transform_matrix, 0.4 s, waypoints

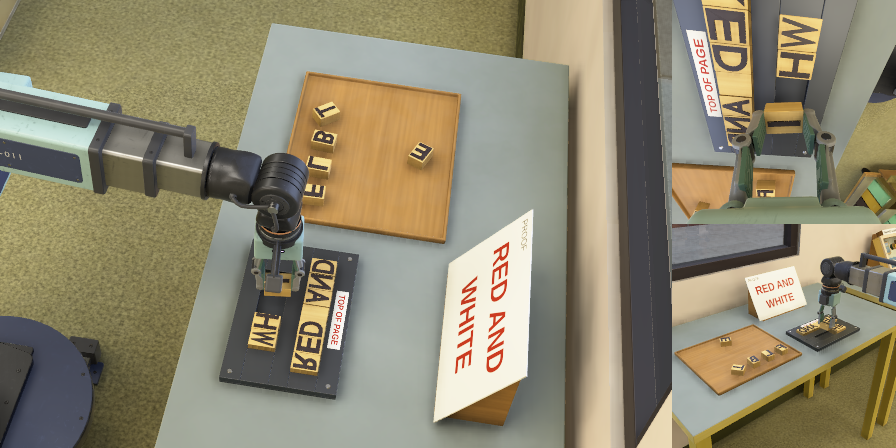R 612 -28 68, 0 1 -100, -99 -14 0, 41. Camera 770 -988 1439, -5 62 -78, 99 15 6
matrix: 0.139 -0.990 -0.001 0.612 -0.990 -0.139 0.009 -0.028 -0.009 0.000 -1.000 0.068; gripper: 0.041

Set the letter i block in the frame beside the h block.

matrix: 0.008 -1.000 -0.002 0.604 -1.000 -0.008 -0.003 -0.050 0.003 0.002 -1.000 0.061; gripper: 0.026
